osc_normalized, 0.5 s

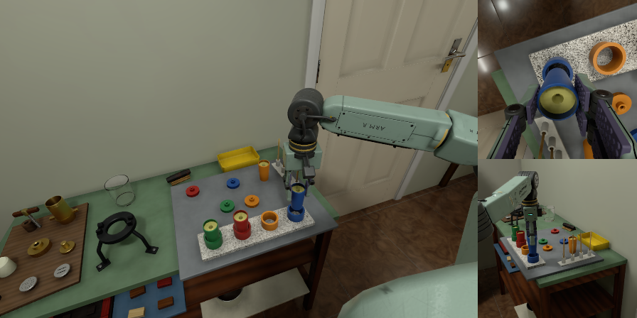R 641 78 135, 0 0 -100, 0 100 0, 39. Base. Camera 184 201 596, 80 6 -60, 1 -100 -8

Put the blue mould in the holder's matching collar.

[-0.004, -0.001, -0.124, 0.000, 0.000, 0.000, 0.41, 0.000, 0.000, 0.000]
